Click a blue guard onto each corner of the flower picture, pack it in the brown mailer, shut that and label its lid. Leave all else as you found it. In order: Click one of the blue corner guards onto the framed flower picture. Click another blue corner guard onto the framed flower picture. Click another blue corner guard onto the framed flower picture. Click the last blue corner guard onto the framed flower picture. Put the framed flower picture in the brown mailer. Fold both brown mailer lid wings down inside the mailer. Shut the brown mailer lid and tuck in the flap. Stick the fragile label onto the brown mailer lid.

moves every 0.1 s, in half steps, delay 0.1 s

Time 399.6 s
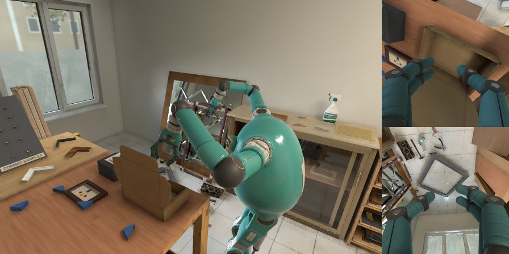C523 R534626616469593519442497419035t500473646i512526647m488526647e613590645 L472617446467594502591532473038t500528645i512473646m488473646e530594389

hold
hold
hold
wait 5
L501498502
hold
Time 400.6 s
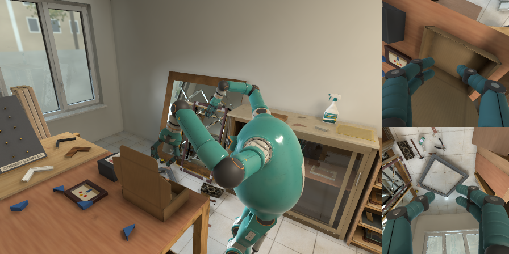C523 R534626616469593519442497419035t500473646i512526647m488526647e613590645 L472617446467594502591532473038t500528645i512473646m488473646e530594389

hold
hold
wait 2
L500500503e500494503
L499500506497502500500e501490502
L498500507e504480505
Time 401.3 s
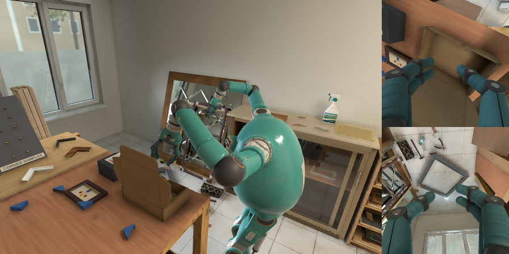C523 R534626616469593519442497419035t500473646i512526647m488526647e613590645 L472617446467594502591532473038t500528645i512473646m488473646e530593389

L498500507498502501500e510478503
L500500503e511480501
Le513480500
L500498497
L501500494502498499500
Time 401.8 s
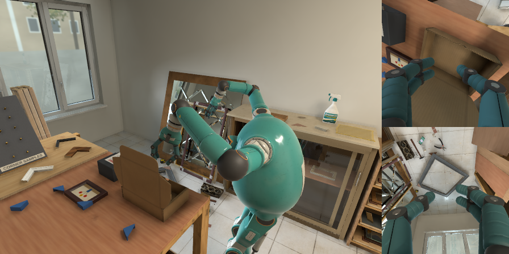C523 R534626616469593519442497419035t500473646i512526647m488526647e613590645 L472617447467594501590532472038t500528645i512473646m488473646e532588389

L499502493
L501502494
Le507496499
hold
hold
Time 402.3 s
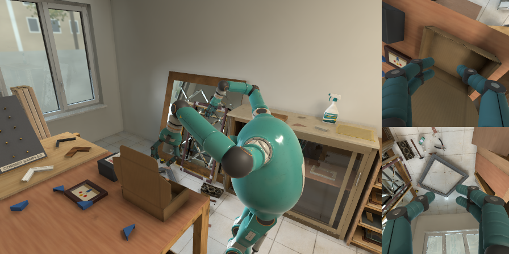C523 R534626616469593519442497419035t500473646i512526647m488526647e613590645 L472617446467594502591532473038t500528645i512473646m488473646e535585389

L503494495
L525468470503500498500
L548440442503498495500e606432498
L560426425503498495500e608446499
L557430420504500492500
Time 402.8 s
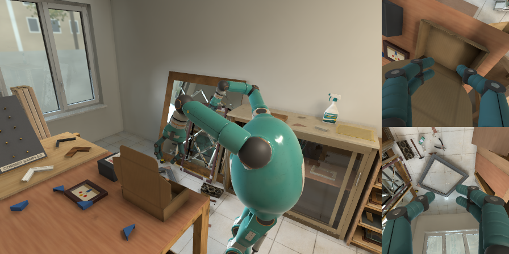C523 R534626616469593519442497419035t500473646i512526647m488526647e613590645 L479609437469595503592530474038t500528645i512473646m488473646e547577389

L545438409504500492500
L532452401504500489500
L516466391504500489500
L499484386504500486500
L476508389504500486500
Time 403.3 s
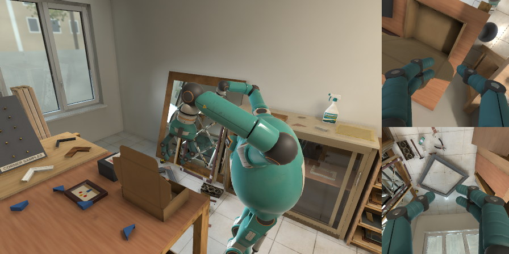C523 R534626616469593519442497419035t500473646i512526647m488526647e613590645 L488595411477597507594524475038t500528645i512473646m488473646e565573388

L456530395503500488500
L440552410503498488500
L431566425503498488500
L424580442501500489500
L422588459501500489500
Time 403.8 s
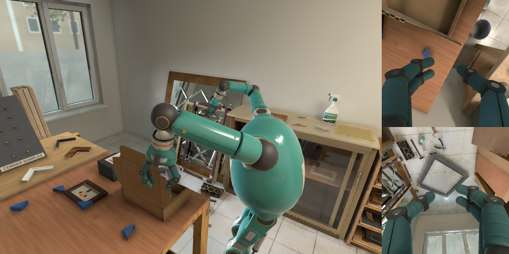C523 R534626616469593519442497419035t500473646i512526647m488526647e613590645 L473609385489599513596513476038t500528645i512473646m488473646e547580387

L421594478501498489500
L423598492501498489500
L426598512503500490500
L432598530503500490500
L442596546503500490500
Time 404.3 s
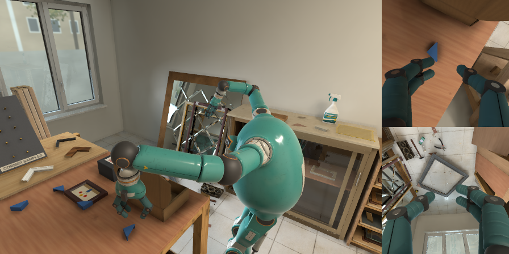C523 R534626616469593519442497419035t500473646i512526647m488526647e613590645 L455631384499599516597505477038t500528645i512473646m488473646e528592390

L454588554501500492500
L473554537501500494500
L491518515
hold
hold
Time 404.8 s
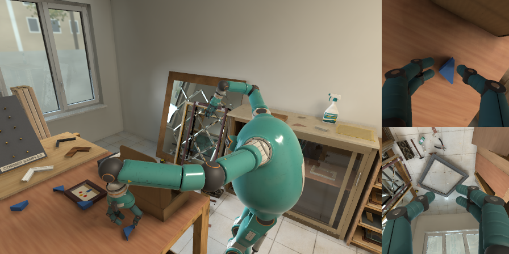C523 R534626616469593519442497419035t500473646i512526647m488526647e613590645 L447646392504598517597500477038t500528645i512473646m488473646e517602395

L506510485500498500500t500497500i500503500m500503500
L510522474500496500500t500497499i500502500m500502500
L510528480t500497500i500502500m500502500
L504526492t500497500i500502500m500502500
L500516500t500499500i500501500m500501500
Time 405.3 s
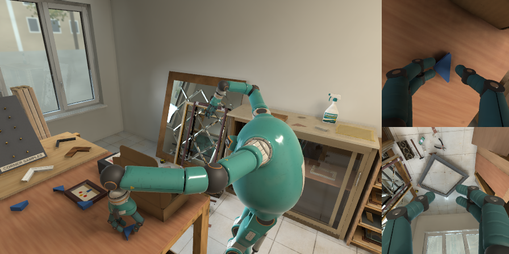C523 R534626616469593519442497419035t500473646i512526647m488526647e613590645 L449651388504598517598500479033t500525645i512475646m488475646e519603393

Lt500497500i500503500m500503500
Lt500501500i500500501m500500501
Lt500497500i500503500m500503500
Lt500496500i500505500m500505500
hold
Lt500496500i500505500m500505500
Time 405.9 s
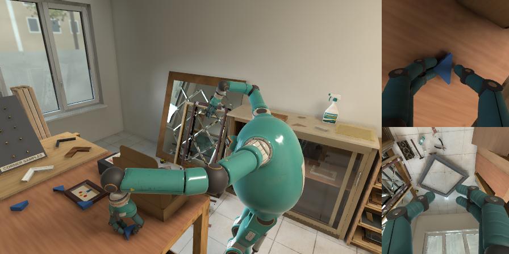C523 R534626616469593519442497419035t500473646i512526647m488526647e613590645 L449652389504598517598500479027t500522645i512478647m488478647e519603393

Lt500496500i500505500m500505500
Lt500501500i500505500m500500499
Lt500499500i500501500m500501500
Lt500495499i500502499m500504499
Lt500490497i500504498m500507498
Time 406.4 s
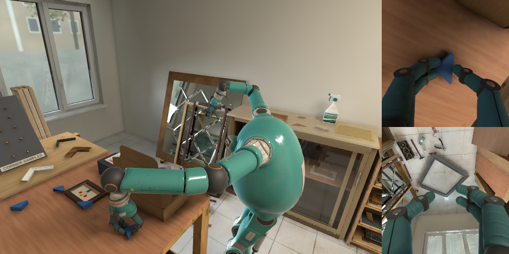C523 R534626616469593519442497419035t500473646i512526647m488526647e613590645 L449652389504598517598500479021t500521646i512483647m488481647e519603393

Lt500491497
Li500506498m500507498
hold
hold
L511468494
L527436486
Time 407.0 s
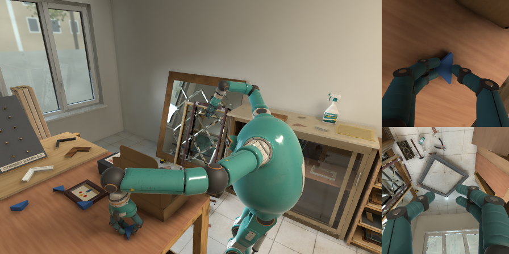C523 R534626616469593519442497419035t500473646i512526647m488526647e613590645 L449652389504598517598500479019t500518645i512484646m488482647e519603393

L555420472
L578422464
L591420467
L592418478
L592416491t500492497i500507498m500508497e587430498
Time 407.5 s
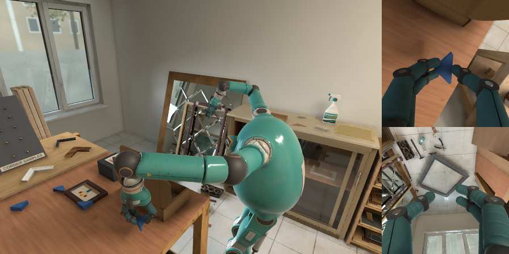C523 R534626616469593519442497419035t500473646i512526647m488526647e613590645 L467630381503599517598500479018t500518645i512484646m488482647e539584388

L592416501t500491497m500509497e587442500
L592416514503498500500t500489496i500508497m500510497
L589420529
L583432554
L571448577
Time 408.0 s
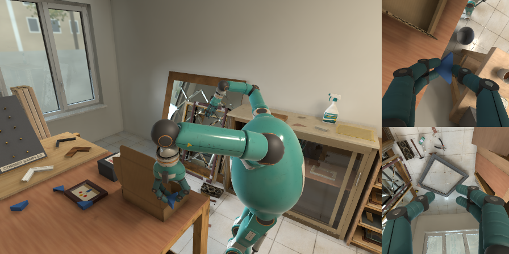C523 R534626616469593519442497419035t500473646i512526647m488526647e613590645 L489610384503598518598501479018t500518645i512484646m488483647e558572389

L541486595
L509526605e515508496
L479560600e482520486
L464570584502502499500
L473548549
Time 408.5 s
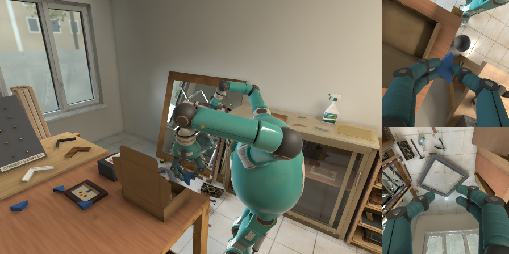C523 R534626616469593519442497419035t500473646i512526647m488526647e613590645 L497613411503598517598500479018t500518645i512484646m488483647e565571390

hold
hold
hold
hold
hold
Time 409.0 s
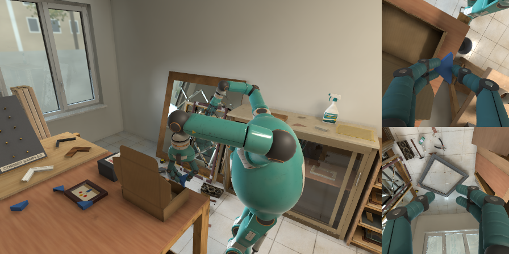C523 R534626616469593519442497419035t500473646i512526647m488526647e613590645 L494617415504598518598500479018t500518645i512484646m488483647e564571389

hold
L498500501
hold
hold
L499500498
hold
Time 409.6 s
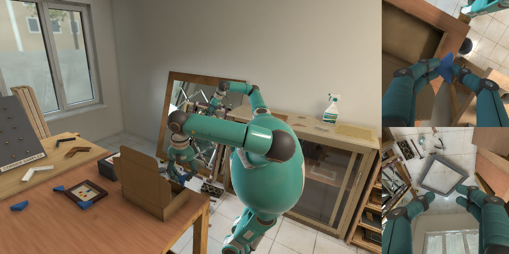C523 R534626616469593519442497419035t500473646i512526647m488526647e613590645 L494617415504598518598500479018t500518645i512484646m488483647e563572389

B501499500
B503494500
B507488499
B510482499
B513477499
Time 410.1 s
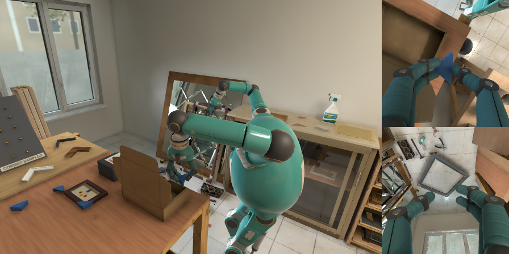C523 R534626618469593519441498419035t500473646i512526647m488526647e613590648 L493617417504598518598500479018t500518645i512484646m488483647e563572392

B516472499
B518468498
B520466498
B520465498
B520464499
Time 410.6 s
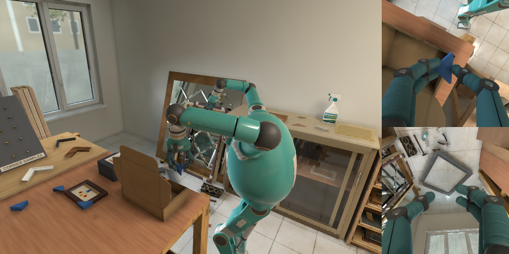C523 R531626639469593519441497419035t500473646i512526647m488526647e611590669 L490617438504598518598500478018t500518645i512484646m488483647e559572414

Li500506498m500510496 B520465498
B519467498
B517471498
B515475499
B512479499
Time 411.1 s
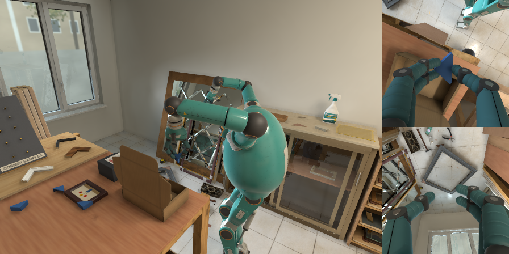C523 R529627658470593519441497420035t500473646i512526647m488526647e609590686 L487617458504598518597500477018t500518645i512484646m488483646e556572430

B509484500
B505490500
B503496500
B506500499
B514500499
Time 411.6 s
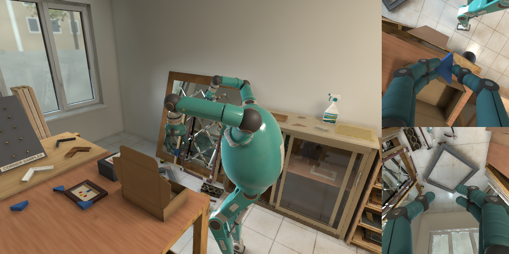C523 R529627667470593519440497420035t500473646i512526647m488526647e608590694 L486617466504598518597500477018t500518645i512484646m488483646e555572439

B524498499
B534496498
B543495498
L497500502 B551495497
B557494497
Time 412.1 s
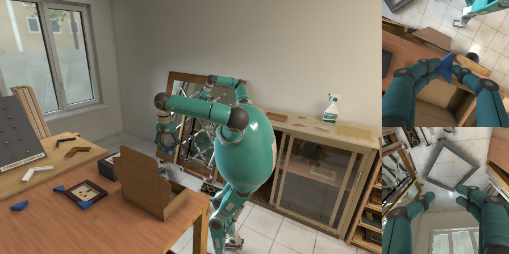C523 R517626673470593520440497420035t500473646i512526647m488526647e596590700 L473617473504598518597500477018t500518645i512484646m488483646e541572446

B561494497
B565494497
B568493496
B569493496
B569493497
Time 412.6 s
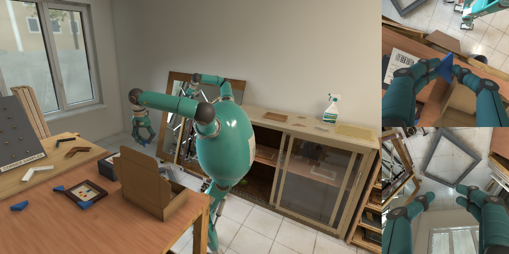C523 R488626690470593520439497421035t500473646i512526647m488526647e568590716 L442617490504598518597500476018t500518645i512484646m488483646e510572462

B567494497
B564494497
B559494497
B552495497
B545496497
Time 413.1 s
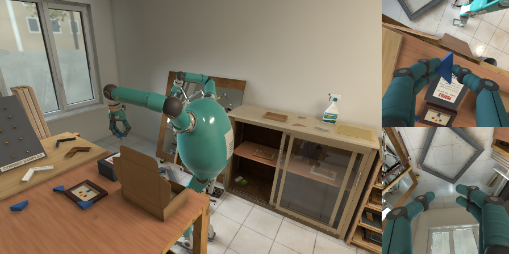C523 R458626708470593520438497422035t500473646i512526647m488526647e539590733 L409617509505598518597500474018t500518645i512484646m488483646e478572480

B538496498
B530497499
B520498499
B510499499
hold
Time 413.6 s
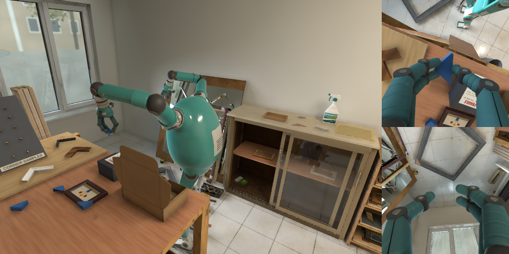C523 R442627718471593521437497422035t500473646i512526647m488526647e523590742 L392617519505598518596500474018t500518645i512484646m488483646e460572490

hold
hold
hold
hold
hold
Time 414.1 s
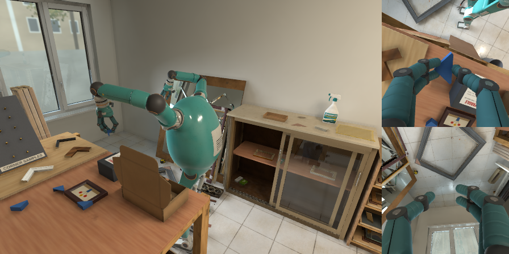C523 R442626718470593521437497422035t500473646i512526647m488526647e523590743 L392617519505598518596500474018t500518645i512484646m488483646e460572490

hold
hold
hold
L498502494500504500500
L487508464498526501500
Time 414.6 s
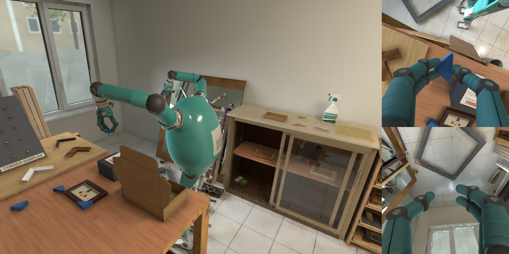C523 R442626718470593521437497422035t500473646i512526647m488526647e523590743 L392617519505598518596500474018t500518645i512484646m488483646e460572490

L474516431497550502500
L468524408497556502500
L469528399498550501500
L473530397498544501500
L474532399498542501500
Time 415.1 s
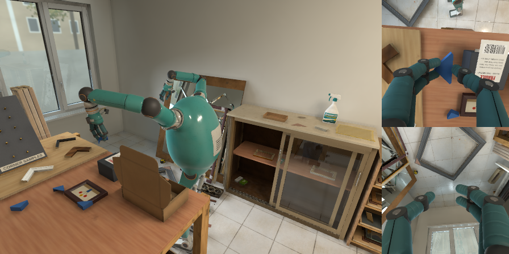C523 R442626718470593521437497422035t500473646i512526647m488526647e523590743 L386621501509599513580501440018t500518645i512484646m488483646e454576488

L477536399497542500500
L479542399497544500500
L483548401500546500500
L491554405500548500500
L503566419500556497500
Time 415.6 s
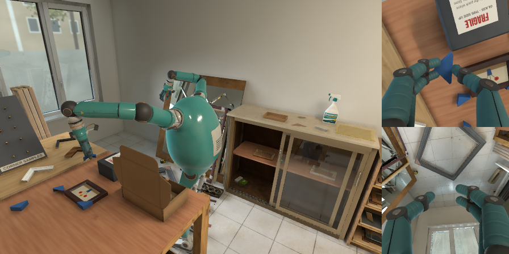C523 R442626718470593521437497422035t500473646i512526647m488526647e523590743 L380632474514599509550501414018t500518645i512484646m488483646e444582488

L513572439500558497500
L511548466500538497500
L506516488
L502502499498502501500
hold
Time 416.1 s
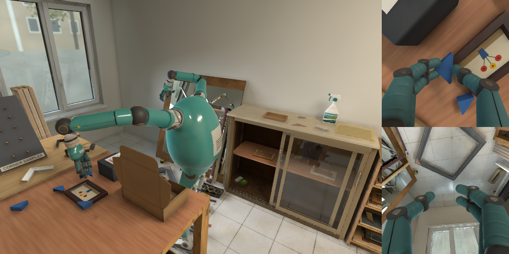C523 R442626718470593521437497422035t500473646i512526647m488526647e523590743 L382645460518598503516500401018t500518645i512484646m488483646e439585488

hold
hold
L499502498
L499506496500498500500
L499508496
L501508494500498500500
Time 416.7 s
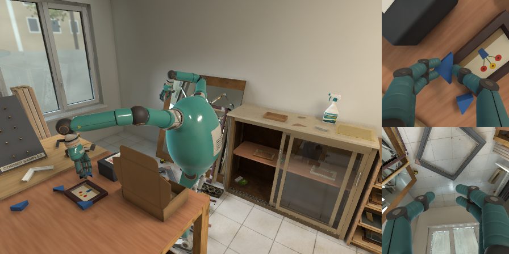C523 R442626718470593521437497422035t500473646i512526647m488526647e523590743 L382646459518598503517500401018t500518645i512484646m488483646e439585488

L501508494500498500500
L499508496500498500500
L499510496
L500510497
L500510500
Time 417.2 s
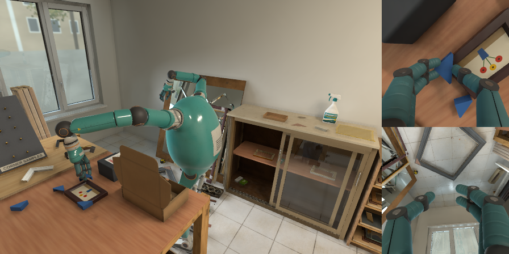C523 R442626718470593521437497422035t500473646i512526647m488526647e523590743 L382648458518598503518500402018t500518645i512484646m488483646e439586488

L500510500
L500510500
L500510500
L500500500
hold
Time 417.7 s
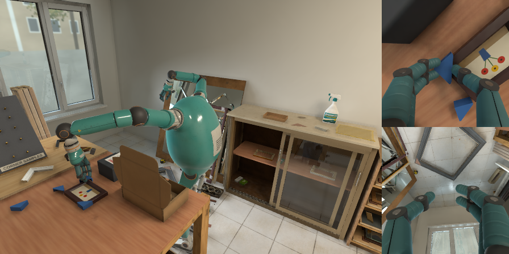C523 R442626718470593521437497422035t500473646i512526647m488526647e523590743 L382649458517598503518499402018t500518645i512484646m488483646e439586488

hold
hold
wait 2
L500498500
L500496500
L501496494
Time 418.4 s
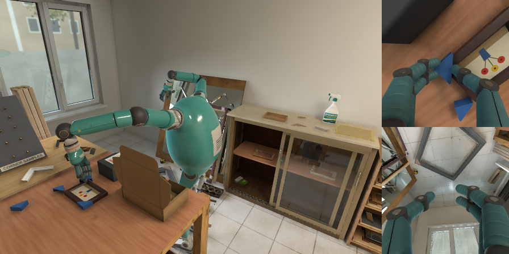C523 R442626718470593521437497422035t500473646i512526647m488526647e523590743 L382649458518598503518500402018t500518645i512484646m488483646e439586488

L501498492
L503500490
L503500490
L501502492
L500506497t500492497i500505499m500508497
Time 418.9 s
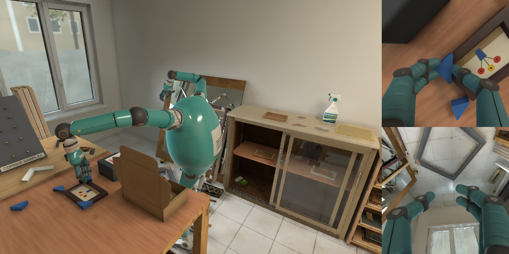C523 R442626718470593521437497422035t500473646i512526647m488526647e523590743 L382649456518598503518500402018t500518645i512484646m488483646e438587488

Lt500497499i500502500m500503499
Lt500501500i500499500m500499500
Lt500502500i500498500m500498500
Lt500503500i500497500m500497500
Lt500504500i500496500m500496500
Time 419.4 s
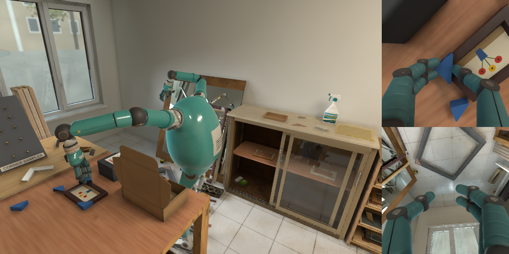C523 R442626718470593521437497422035t500473646i512526647m488526647e523590743 L382650456518598503518500402021t500520645i512482647m488481647e438587488

Lt500507500i500492500m500493500
Lt500505500
Li500495500m500496500
hold
Lt500501500
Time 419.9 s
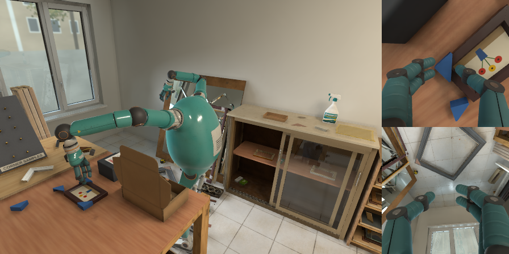C523 R442626718470593521437497422035t500473646i512526647m488526647e523590743 L382649456518598503518500402035t500526645i512474647m488474647e438587488

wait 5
L502500499
hold
hold
hold
L501488494498500504500
L504476486499500511500
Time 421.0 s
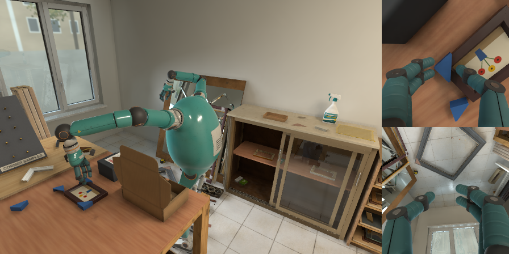C523 R442626718470593521437497422035t500473646i512526647m488526647e523590743 L383649455517598503518500402036t500527645i512474647m488474647e438587488

L507482474497500522500
L511496466495500529500
L509502475496500521500
L503502490
hold
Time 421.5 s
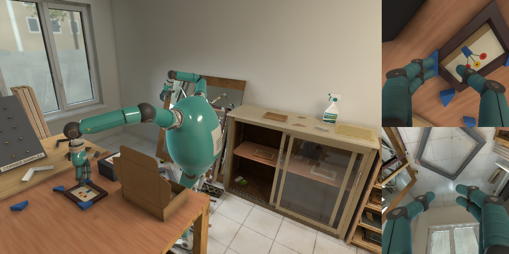C523 R443626718470593521437497422035t500473646i512526647m488526647e523590743 L384647449500600500518500402036t500527645i512474647m488474647e448581487

hold
hold
L502504499
L500508497
L500510497
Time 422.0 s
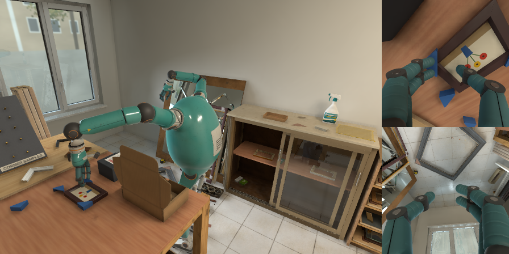C523 R442626718470593521437497422035t500473646i512526647m488526647e523590743 L384647449500600500518500402036t500527645i512474647m488474647e448581487

L500510497
L502510499
L500512497
L500516497
L501520494
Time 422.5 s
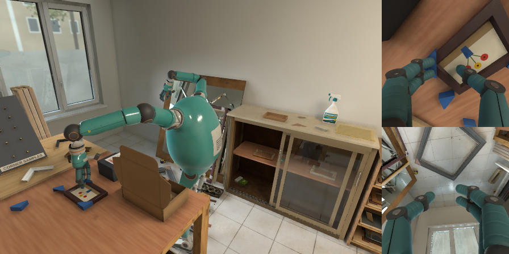C523 R443626719470593521437497422035t500473646i512526647m488526647e523590743 L384648449499600500518500402036t500527645i512474646m488474646e447582487

L501524494m500500501
L501526494
L501528492
L501532492
L500536490i500500502m500500502
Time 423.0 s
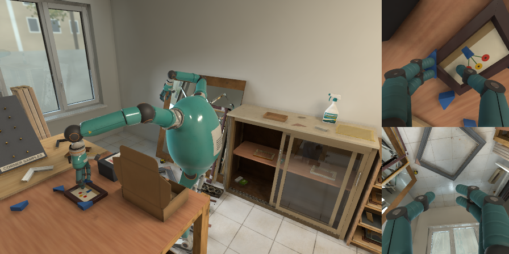C523 R443627719470593520437497422035t500473646i512526647m488526647e523590743 L384649449498600502518502402036t500527645i512474645m488474645e447582486

L501540489
R497498492 L498506494499500498500
L499504496498500497500m500500503
Li500499502
R501498502
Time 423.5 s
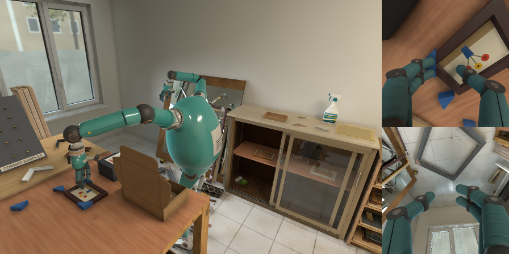C523 R442627718470593521437497422035t500473646i512526647m488526647e523590743 L384649448498600503518503402037t500527645i512473647m488473647e447582486

L500510500
hold
L496508498494504499500t500501500m500498500
L479498493492516506500i500498500
L454490490491528517500
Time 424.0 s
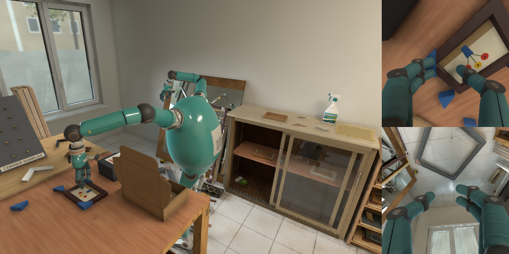C523 R443627719470593521437497422035t500473646i512526647m488526647e523590743 L383648448498600501516501401037t500527645i512474648m488474648e448582486

L426486487490532523500
L410486486490534526500i500500499m500500499
L414498484487538528500
L432504482485538527500
L465504487491524517500
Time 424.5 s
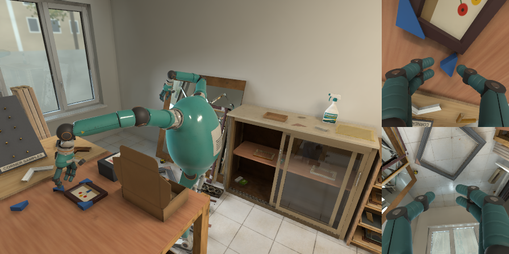C523 R442627718470593521437497422035t500473646i512526647m488526647e523590743 L361646444473596495481489402038t500528645i512473647m488473647e440587487

L489502496
L500500500
hold
L502504499
L502516496502500503500t500497499i500503499m500503499
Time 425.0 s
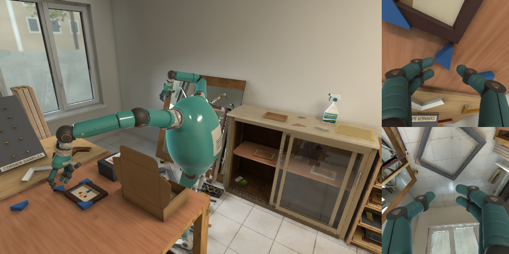C523 R442626718470593521437497422035t500473646i512526647m488526647e523590743 L360646443469595494478487403038t500528645i512473647m488473647e440587487

L502526493504502505500t500497500i500503500m500503500
L503528495t500496499i500503499
L502524499t500493499i500506499m500505499
L501516502t500499500i500501500m500501500
Lt500496499i500504499m500504499
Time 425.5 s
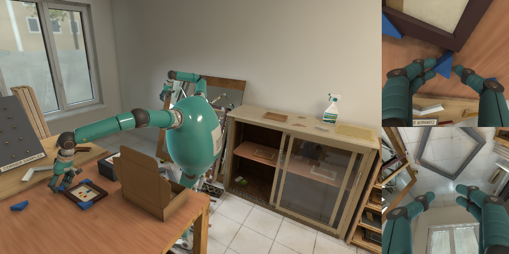C523 R442627718470593521437497422035t500473646i512526647m488526647e523590743 L360652443467594496478488403027t500522644i512478645m488477646e440588486

Lt500503501i500497501m500499501
Lt500498501i500502501m500503501
Lt500498501m500503500
Lm500505500
Lt500496500i500503501m500505500
Lt500496500i500504500m500504500
